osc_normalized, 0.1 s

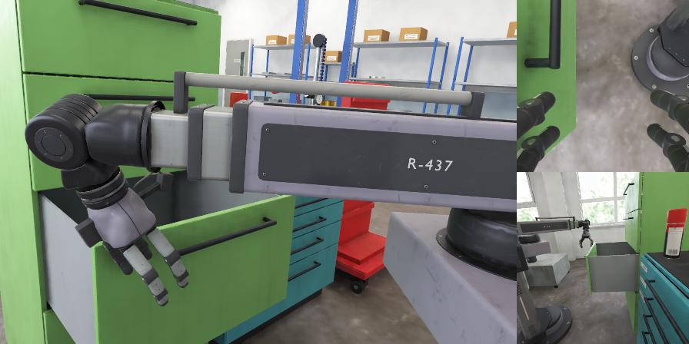R 509 -94 756, -30 -30 -90, -71 71 0, 88, tips 19 -52 147, 18 52 146, -18 52 146, -18 -52 146. Camera 367 402 1047, -1 -97 -24, -100 0 7

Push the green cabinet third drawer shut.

[0.054, -0.057, 0.000, 0.000, 0.000, 0.000, -0.40, 0.000, 0.000, 0.000, 0.000, 0.000, 0.000, 0.000, 0.000, 0.000, 0.000, 0.000, 0.000]
